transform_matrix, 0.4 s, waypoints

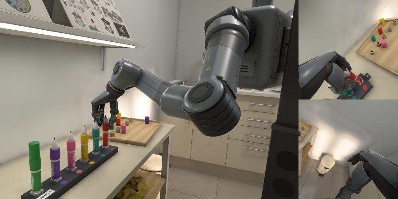R 379 -424 282, 0 -1 -100, 100 -1 0, 96, tips 17 -13 122, 29 106 123, 6 107 125, -18 107 121. L 418 381 121, -1 0 -100, -98 -22 1, 29, tips 17 -24 123, 26 -69 125, 6 -70 125, -13 -40 66. Base. Camera -230 814 358, 69 -70 -18, -71 -71 4
right matrix: 0.008 1.000 0.001 0.379 1.000 -0.008 -0.007 -0.424 -0.007 0.001 -1.000 0.282; gripper: 0.096; thumb: 0.017 -0.013 0.122; index: 0.029 0.106 0.123; middle: 0.006 0.107 0.125; ring: -0.018 0.107 0.121
left matrix: 0.216 -0.976 -0.011 0.418 -0.976 -0.216 -0.004 0.381 0.002 0.012 -1.000 0.121; gripper: 0.029; thumb: 0.017 -0.024 0.123; index: 0.026 -0.069 0.125; middle: 0.006 -0.070 0.125; ring: -0.013 -0.040 0.066
base: 0.000 0.000 0.000

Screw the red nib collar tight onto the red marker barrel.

right matrix: 0.008 1.000 0.000 0.380 1.000 -0.008 -0.006 -0.424 -0.006 0.000 -1.000 0.282
left matrix: 0.814 -0.580 -0.004 0.420 -0.580 -0.814 0.003 0.381 -0.005 0.000 -1.000 0.122; index: 0.025 -0.069 0.125; middle: 0.006 -0.069 0.125
